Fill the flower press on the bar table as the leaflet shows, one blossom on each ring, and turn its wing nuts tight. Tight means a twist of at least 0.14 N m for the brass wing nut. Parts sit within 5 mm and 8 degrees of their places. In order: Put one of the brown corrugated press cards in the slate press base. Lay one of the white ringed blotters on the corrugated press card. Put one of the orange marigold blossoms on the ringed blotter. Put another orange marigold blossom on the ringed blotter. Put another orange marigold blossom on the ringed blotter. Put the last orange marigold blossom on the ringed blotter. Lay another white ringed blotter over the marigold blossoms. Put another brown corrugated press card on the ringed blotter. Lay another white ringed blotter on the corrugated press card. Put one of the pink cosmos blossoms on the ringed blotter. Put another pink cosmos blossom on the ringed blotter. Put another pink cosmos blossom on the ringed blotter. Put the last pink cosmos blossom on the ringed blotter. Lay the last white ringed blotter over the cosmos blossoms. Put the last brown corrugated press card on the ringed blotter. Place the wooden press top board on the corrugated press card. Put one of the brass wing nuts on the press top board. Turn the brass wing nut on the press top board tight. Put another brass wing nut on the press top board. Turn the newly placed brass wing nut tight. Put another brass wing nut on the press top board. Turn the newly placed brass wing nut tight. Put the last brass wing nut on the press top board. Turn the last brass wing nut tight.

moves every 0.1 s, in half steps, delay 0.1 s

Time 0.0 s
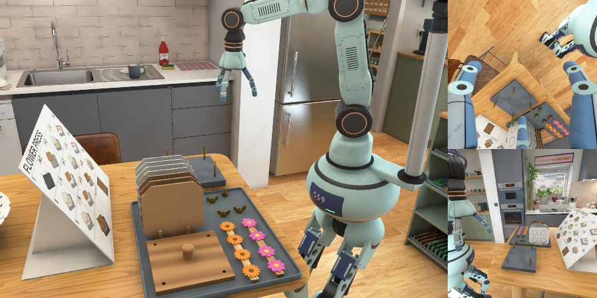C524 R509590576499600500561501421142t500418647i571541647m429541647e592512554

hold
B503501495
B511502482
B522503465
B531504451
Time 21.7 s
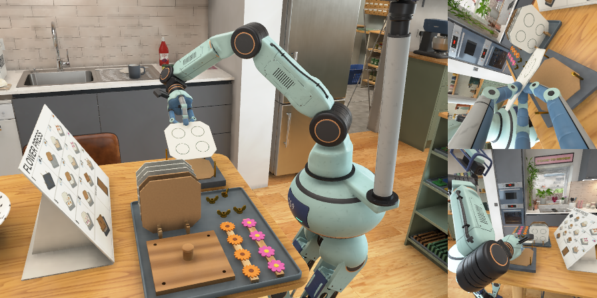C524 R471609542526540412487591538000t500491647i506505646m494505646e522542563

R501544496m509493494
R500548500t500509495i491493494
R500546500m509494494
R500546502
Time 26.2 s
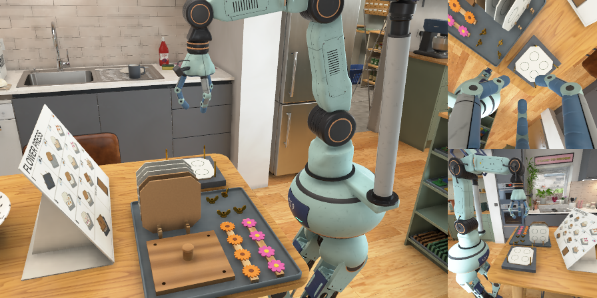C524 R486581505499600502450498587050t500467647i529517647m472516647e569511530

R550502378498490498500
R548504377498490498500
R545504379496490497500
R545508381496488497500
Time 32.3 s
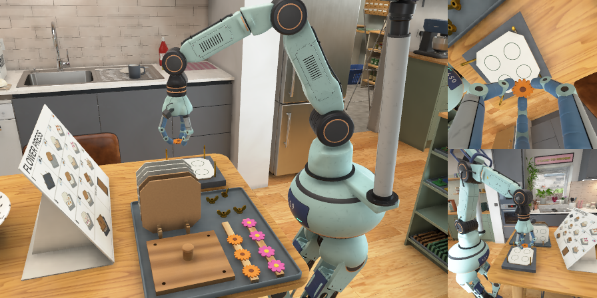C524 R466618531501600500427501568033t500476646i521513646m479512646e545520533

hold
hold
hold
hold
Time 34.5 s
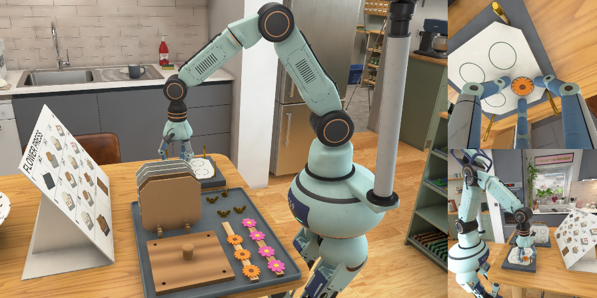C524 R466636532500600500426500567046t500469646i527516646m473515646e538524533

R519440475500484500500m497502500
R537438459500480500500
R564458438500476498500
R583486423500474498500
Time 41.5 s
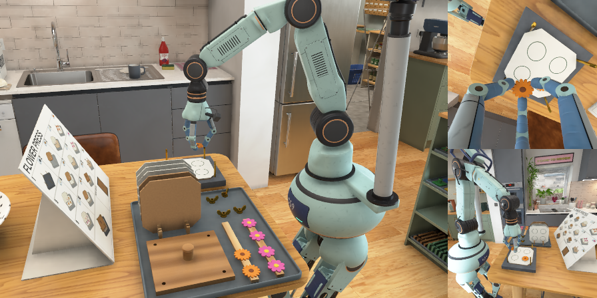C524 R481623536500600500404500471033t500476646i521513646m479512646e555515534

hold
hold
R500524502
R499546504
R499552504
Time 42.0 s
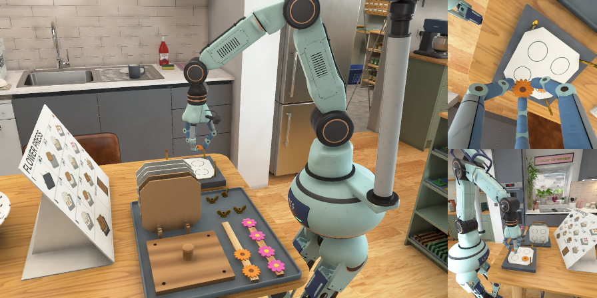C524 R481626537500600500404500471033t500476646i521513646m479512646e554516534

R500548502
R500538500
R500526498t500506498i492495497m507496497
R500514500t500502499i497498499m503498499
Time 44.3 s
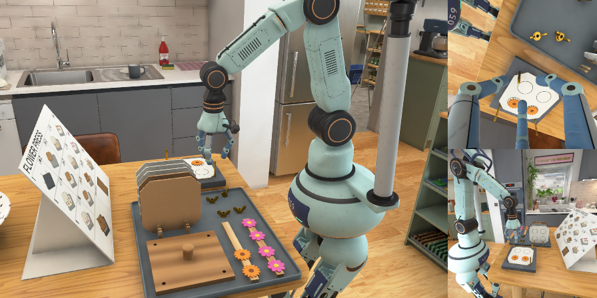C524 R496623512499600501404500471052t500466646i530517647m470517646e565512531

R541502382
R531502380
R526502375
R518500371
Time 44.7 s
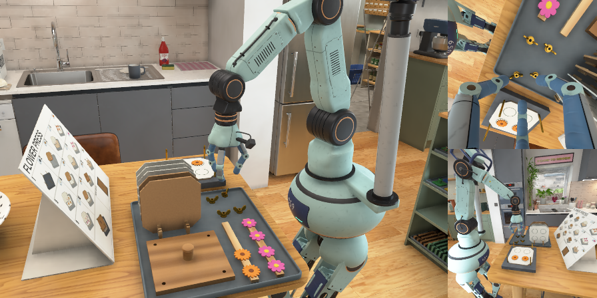C524 R504623486500600501404500471053t500466646i530517647m470517646e566513526

R515502370
R514506374
R516510375
R520520375
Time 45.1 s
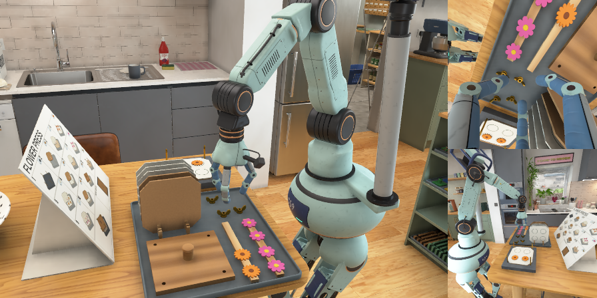C524 R508624454500600501404500471053t500466646i530517647m470517646e558518511

R521528380
R522532394
R523536407
R518530430
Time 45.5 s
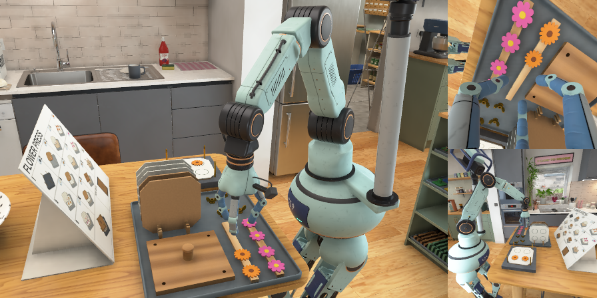C524 R512630433500600501404500471053t500466646i530517647m470517646e554525499

R514524452
R507514475
hold
hold
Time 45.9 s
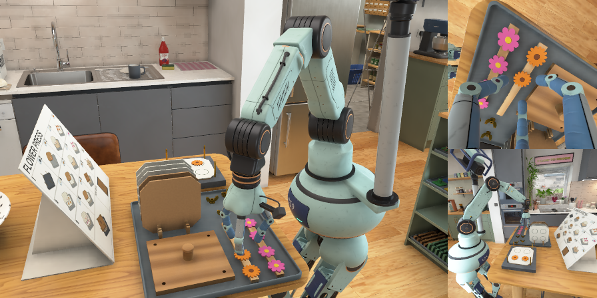C524 R515634424500600500404500471053t500466646i530517647m470517646e553530491

hold
hold
R497512504i499500500
R494524507502500500500t500504499i495497499m505497499
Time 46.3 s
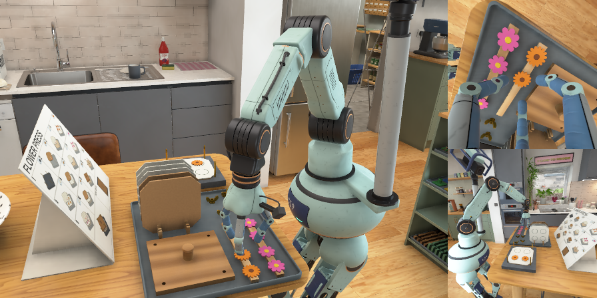C524 R515635425500600500404500471053t500466646i530517647m470517646e553530491

R494528507t500499500i499500500m500500501
R497526504t500503499i496497499m504498499
R500524502t500499501i501501501m499501501
R500522500t500504500i497498500m504498500
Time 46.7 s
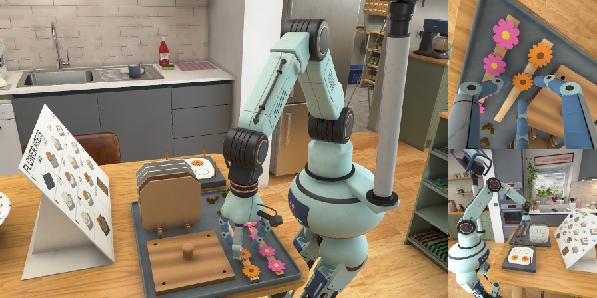C524 R514641426500600501404500471047t500468646i527515646m473516646e551532489

R498514498t500503501i497498501
R498508498t500504500i496498500m504497500
R498502498t500504500i496498500m504497500
R498500498t500505500i495497500m504497500
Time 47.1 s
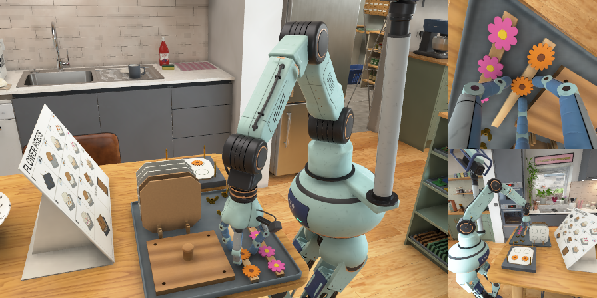C524 R514643425500600501404500471040t500471646i524514647m476514647e551533488

Rm504498500
R498500498t500505500i496497500m504498500
Rt500502499i496498498m504498498
Rt500506497i492496496m508495496
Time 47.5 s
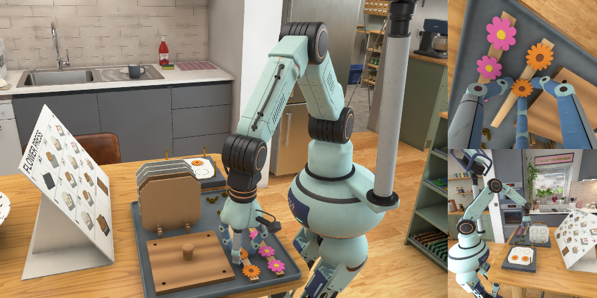C524 R513643425500600501404500471035t500474647i522512647m478513647e550533488

Rt500508496i489493494m512493494
Ri489494495m511494495
hold
hold
R500480500
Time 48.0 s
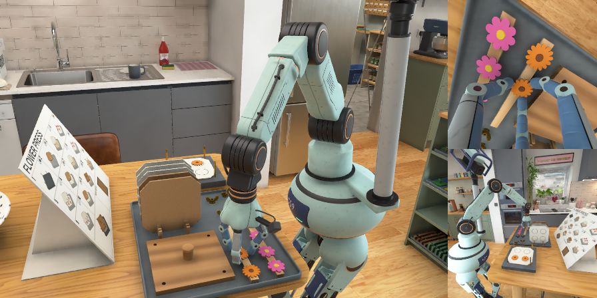C524 R513643425500600501404500471033t500475646i521512646m479512646e550533488

R499460506
R488448528500496500500
R477444554500492500500
R475440581500490500500
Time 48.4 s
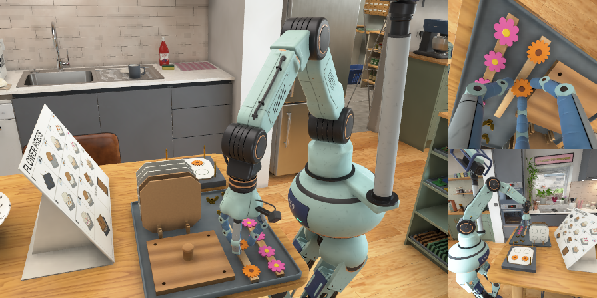C524 R512634429500600500405500469033t500475646i521512646m479512646e552528495

R488442598500488500500
R523456599500486500500
R554474595502486500500
R552486603502484498500
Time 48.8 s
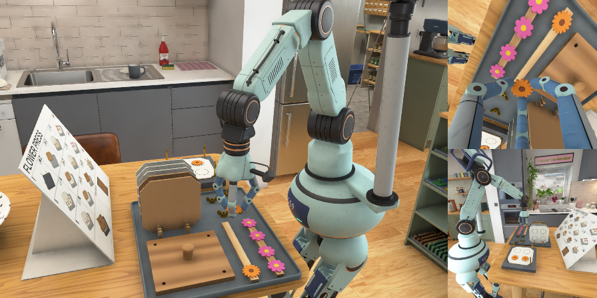C524 R513623449499600499408499460033t500475646i521512646m479512646e561517512

R528496610502484498500
R485500611502484498500
R446500603502486498500
R421502596502486498500
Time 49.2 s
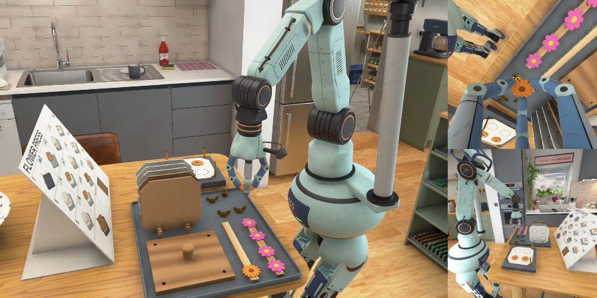C524 R517622470499600499413499451033t500475646i521512646m479512646e568513523

R412502588502488500500
R407500587502488500500
R407500587502488500500
R406502587502488502500
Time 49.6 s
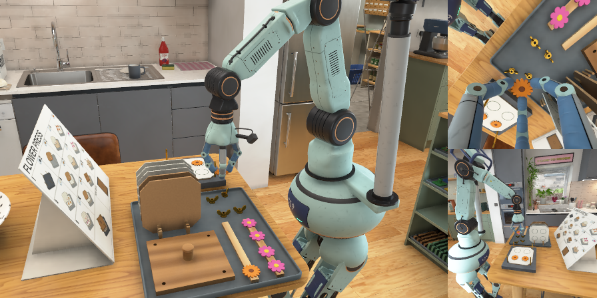C524 R496622492501600499419500441033t500475646i521512646m479512646e561514526

R407502583502490502500
R415500576502490500500
R427500567502490500500
R444502552502494502500
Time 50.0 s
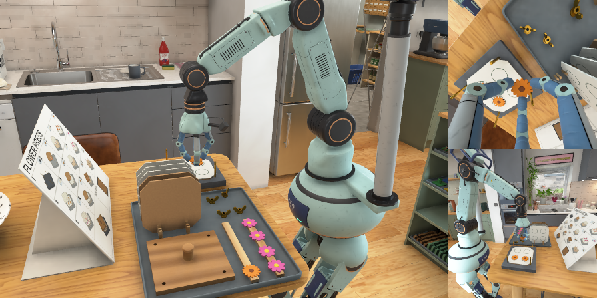C524 R479622508501600499424500436033t500475646i521512646m479512646e553517527

R460502537502496502500
R480500518
R493500505m510493496
hold
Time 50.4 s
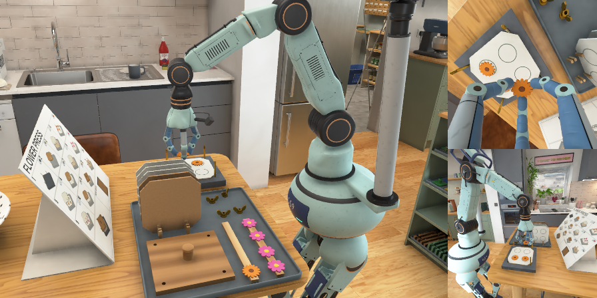C524 R471622517500600500426500433033t500475646i521512646m479512646e547520529

hold
hold
R498524500
R496548497
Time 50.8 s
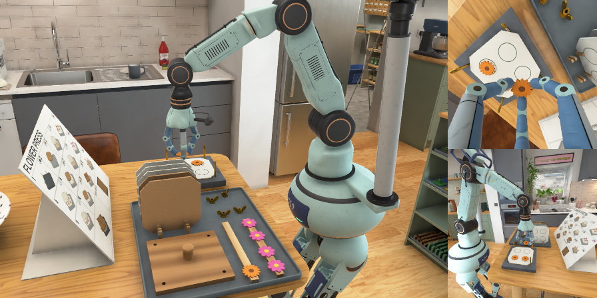C524 R470622517500600500426500433033t500475646i520512646m479511646e547520529

R496558497
R498552500
R500540500
R500528500t500506498i493495497m508496497
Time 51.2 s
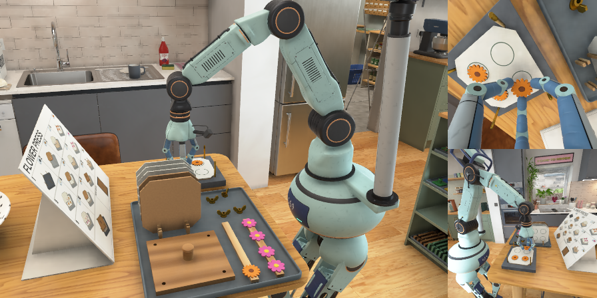C524 R470634517500600500426500433033t500475646i520512646m479511646e541523528

R500514500t500502499i498498499m503499499
R500506500t500499500i501501500m499500500
Rt500497500i502502500m497501500
Rt500496500i503502500m496502500
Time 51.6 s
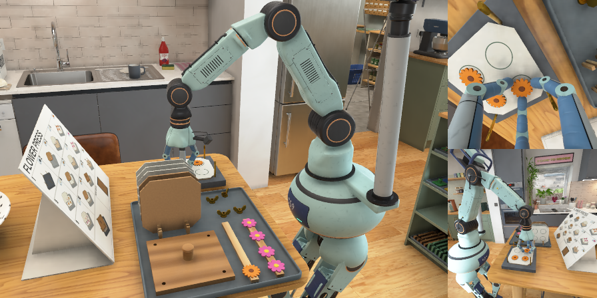C524 R470637516500600500426500433035t500474646i522512646m478512646e540524528

hold
Rt500499500i503502500m497502500
Rt500499500i503501500m498502500
Ri502501500
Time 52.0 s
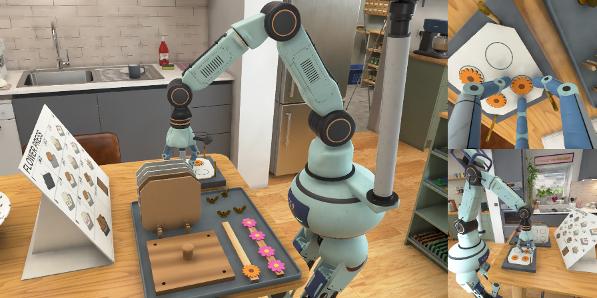C524 R470637516500600500426500433042t500470646i524514646m475514646e540524528

hold
hold
R503478496500502500500t500496500i504502500m497502500
R508456489500504500500
R524440472500506500500m497502500
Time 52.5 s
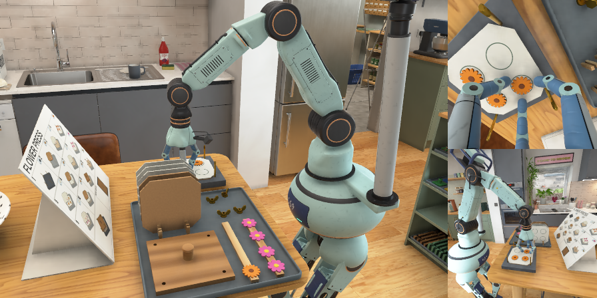C524 R470633516500600500425500434048t500468646i528516646m472516647e543522528

R546440456500510500500
R574462440500512500500
R593488425500510500500
R602500419500510498500
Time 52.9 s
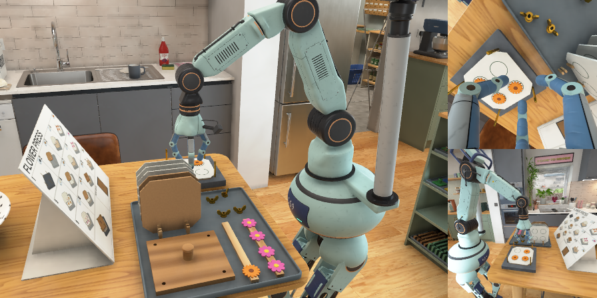C524 R480624507499600500421499439053t500466646i530517646m470517647e553517527

R605502417500512498500
R601502415500512498500
R596500410498512498500
R583500397498512498500
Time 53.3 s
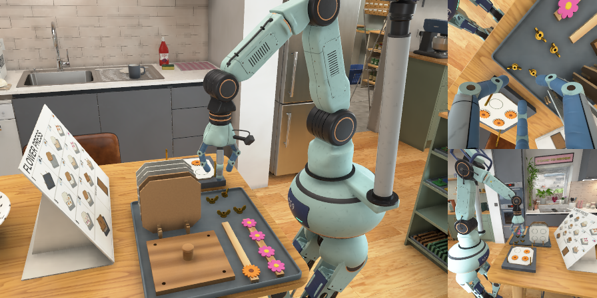C524 R502624489499600501416500445053t500466646i530517646m470517647e564513525

R564502387498514500500
R538502375498514500500
R515504370498514498500
R493506368498512498500
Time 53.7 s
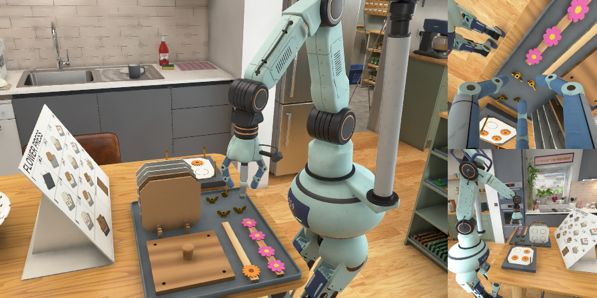C524 R516624461499600501411499455053t500465646i530517646m470517647e563516515

R479508365498512500500
R484516368498512500500
R498528373496512499500
R514536384496510499500
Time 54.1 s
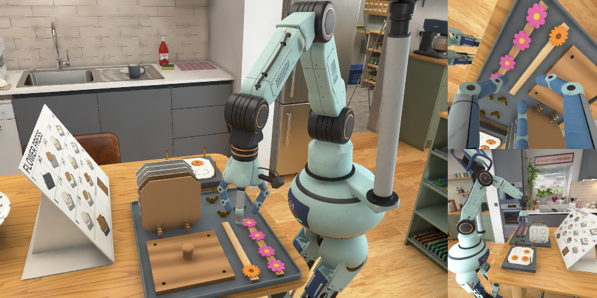C524 R514625436500600502407500463053t500465646i530517646m470517647e556523500

R524538403498510502500
R526534426498508502500
R520524451
R509514475498502500500
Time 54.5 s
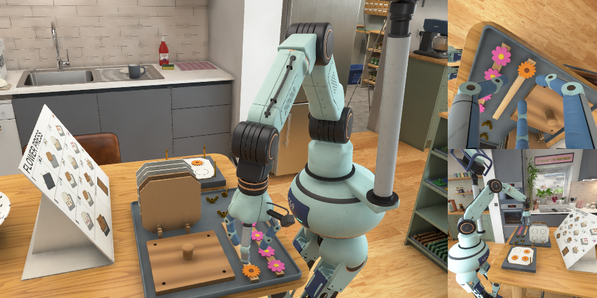C524 R519633413500600501405500470053t500465646i530517646m470517647e554535483

hold
hold
R500500500
hold
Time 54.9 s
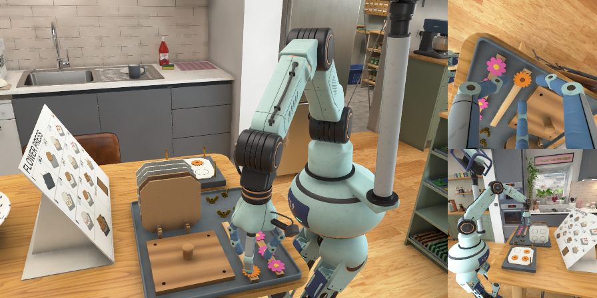C524 R519634411500600501404500471053t500465646i530517646m470517647e554536482

hold
R495512503
R493522505
R495526505
R497524504
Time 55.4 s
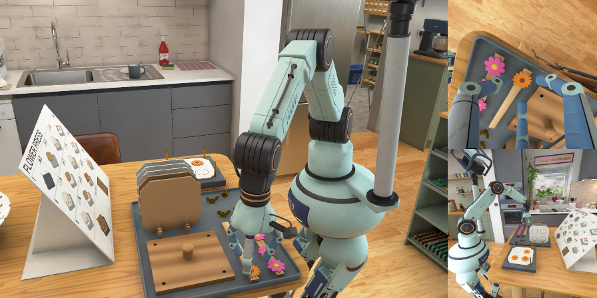C524 R519637411500600500404500471053t500465646i530517646m470517647e553536482

R498522502
R498520500t500504500i496498500m504498500
R498514500
R498508498i496498500m504498500
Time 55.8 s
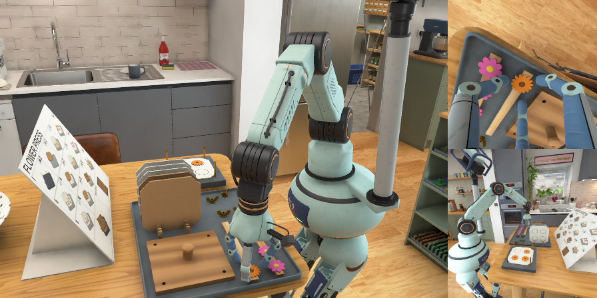C524 R518642412500600501404500471052t500466646i530517646m470517647e552538480

Rt500504500i496498500m504497500
R500500498t500504500i496498500m504497500
R500498498i496498500m504497500
R500500498t500504500i496498500m504498500
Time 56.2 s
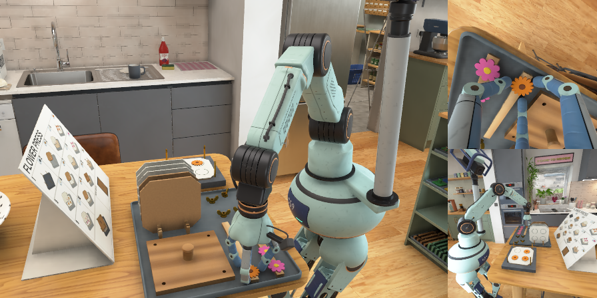C524 R518643411500600500404500471040t500472646i524514647m476513647e552539480

Rt500499500i501500500m504498500
Ri501500500m504498500
Rm504498500
Rm505498500
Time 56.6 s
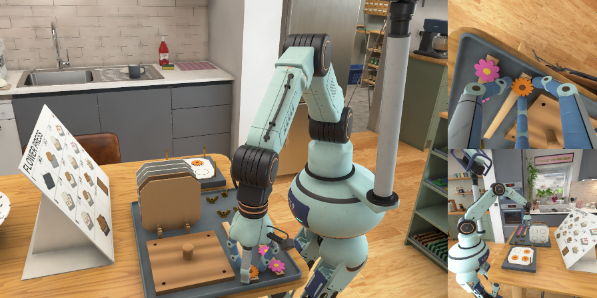C524 R518643411500600500404500471037t500472646i524514647m480512647e552539480

Rm505497500
Rm505497500
R500496500t500501500i497498499m502498499
R500478500t500505499i493496498m506496497
